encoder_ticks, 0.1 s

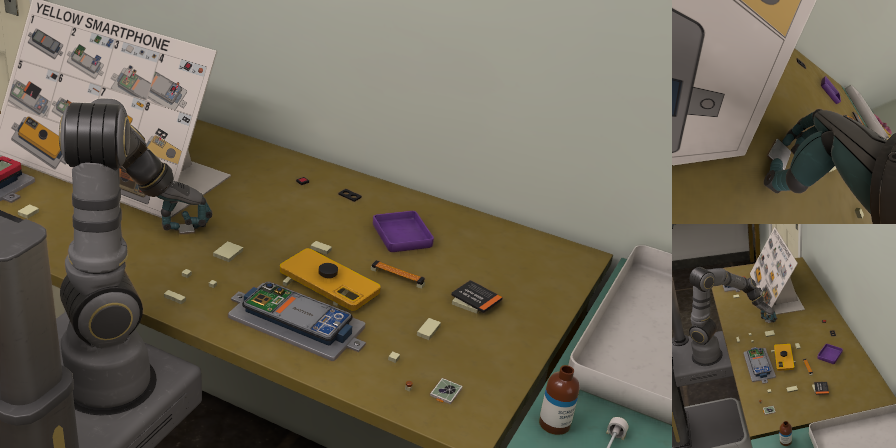R joints 34 1 67 126 -47 56 108, 398 99 0, 0 0 -100, 69 -73 0, 13, tips 14 20 91, 14 55 92, 6 36 61. Torso joints 384. Base. Camera -825 -854 991, 75 40 -53, 50 -87 6
2430,2062,2809,3485,1515,2687,3277,13,14,20,91,14,55,92,6,36,61,384,0,0,2048

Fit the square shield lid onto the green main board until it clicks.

2430,2062,2809,3485,1515,2687,3278,0,14,24,89,15,51,90,6,36,59,384,0,0,2048
